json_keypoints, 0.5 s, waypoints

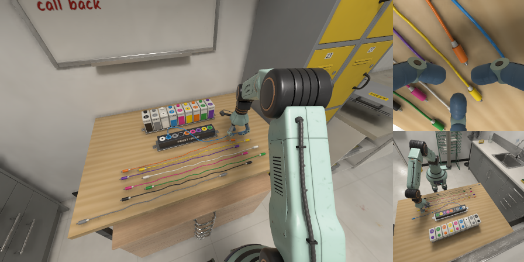R 528 -204 64, 0 0 -100, 35 -93 -1, 29, tips 0 -23 133, 19 11 132, -19 11 132. Base. Camera 49 184 647, 68 -23 -70, -32 -95 0
{"arm": {"points": [528.6, -204.6, 184.5, 519.4, -181.2, 64.6, 536.8, -227.0, 64.3], "thumb": [0.0, -22.7, 132.6], "index": [19.4, 11.3, 132.2], "middle": [-19.4, 11.0, 132.4]}, "base": [0.0, 0.0, 0.000]}

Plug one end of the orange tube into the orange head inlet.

{"arm": {"points": [532.8, -181.9, 135.9, 524.2, -158.1, 16.1, 540.4, -204.6, 15.8], "thumb": [0.0, -22.9, 132.8], "index": [19.7, 11.4, 132.4], "middle": [-19.7, 11.1, 132.5]}, "base": [-0.1, 0.0, 0.000]}
